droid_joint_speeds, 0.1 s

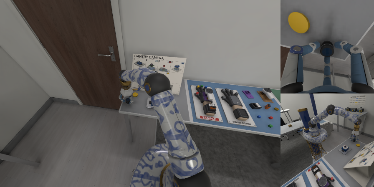R joints -28 55 15 71 -14 56 -123, 529 343 30, 0 1 -100, -98 22 0, 46, tips 0 -31 147, 27 15 146, -27 15 146. Torso joints 528. Base. Camera 17 163 727, 65 10 -76, 15 -99 0

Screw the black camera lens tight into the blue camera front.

[0.00, 0.00, 0.00, 0.00, 0.00, 0.00, 0.00, 0.68, 0.000, -0.048, 0.020, 0.067, 0.040, 0.028, -0.062, 0.041, 0.028, 0.000, 0.000, 0.000, 0.00]
